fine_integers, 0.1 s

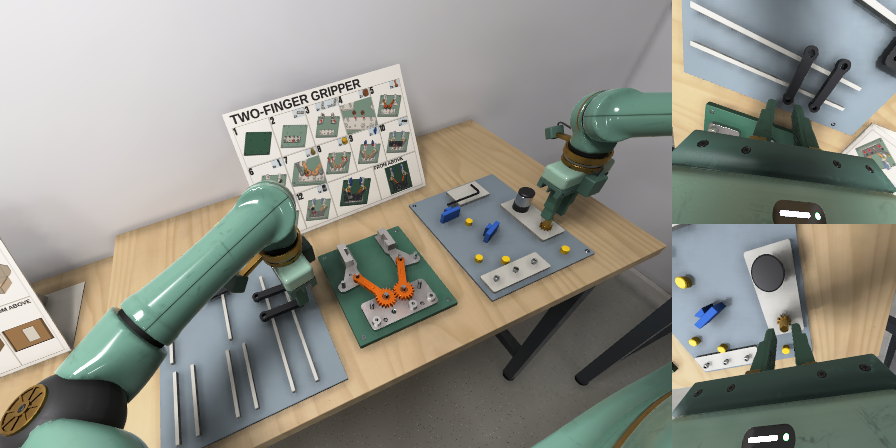R 441 -370 59, 1 0 -100, -1 -100 0, 23. L 498 166 56, 0 -2 -100, 98 18 0, 24. Base. Camera 161 178 556, 67 -20 -72, -39 -92 -10
44113,-37028,5918,-31399,191,-95,2258,49848,16614,5628,20093,23984,-151,2373,0,0,0

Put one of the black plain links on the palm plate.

44109,-37046,5914,-31402,193,-88,2258,50370,19852,4578,21979,22351,-92,2373,-1,22,0
